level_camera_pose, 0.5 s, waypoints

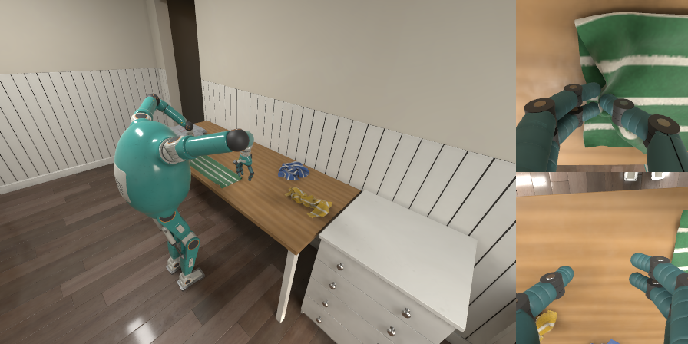R -44 701 1091, 0 100 1, -71 0 71, 60, tips 0 -39 146, 12 38 147, -12 37 147. L -505 836 1616, 4 100 -3, 71 -5 -70, 0, tips 0 7 143, 12 -9 146, -12 -9 146. Base. Camera 1666, 2 52 85, 100 -5 0
R489675523500600501429500571060t500500500i500500500m500500500 L374709654504600497571495430000t500500500i500500500m500500500 B500500500

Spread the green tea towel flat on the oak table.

Rt500499500 L371709656504600498571496430019t500514502i500490501m500490501
